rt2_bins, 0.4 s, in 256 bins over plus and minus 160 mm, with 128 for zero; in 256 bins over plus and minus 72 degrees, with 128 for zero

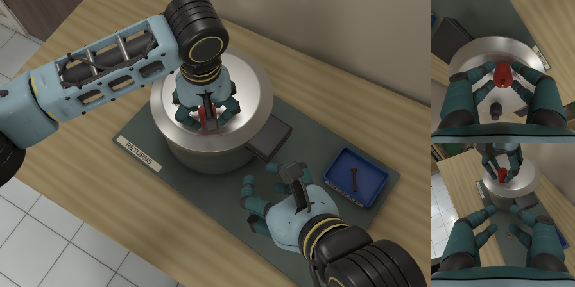R 509 -18 274, 36 65 -67, 87 -49 0, 20, tips 19 -18 131, 19 18 131, -19 18 131, -19 -18 131. L 597 141 206, 0 0 -100, -65 76 0, 26, tips 19 21 131, 19 -21 131, -19 -22 131, -19 21 131. Base. Camera 344 -61 807, 32 24 -92, 52 -86 -5

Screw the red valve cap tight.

0 128 128 128 128 128 128 210 128 128 128 128 128 128 128 128 128 128 128 128 128 128 128 128 128 128 222 128 122 128 128 133 128 128 132 128 128 122 128 128 128 128
